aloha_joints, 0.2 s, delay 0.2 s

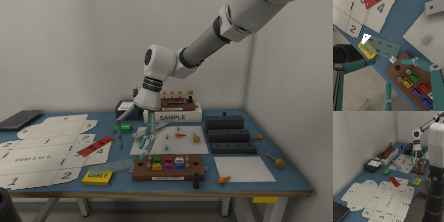R joints 70 78 -108 112 -85 59 -77, 270 -269 79, -23 29 -93, 20 -92 -34, 73, tips 0 -43 200, 37 21 199, -37 21 199. Torso joints 530. Base. Camera -218 -435 435, 91 11 -41, 10 -99 -4
[1.217, 1.363, -1.882, 1.957, -1.491, 1.029, -1.337, 0.42, 0.000, -0.043, 0.200, 0.037, 0.021, 0.199, -0.037, 0.021, 0.199, 0.530, 0.000, 0.000, 0.000]

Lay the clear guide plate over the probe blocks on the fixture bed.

[1.214, 1.107, -1.884, 1.991, -1.590, 1.069, -1.169, 0.42, 0.000, -0.044, 0.200, 0.037, 0.021, 0.199, -0.037, 0.022, 0.199, 0.529, 0.000, 0.000, 0.000]
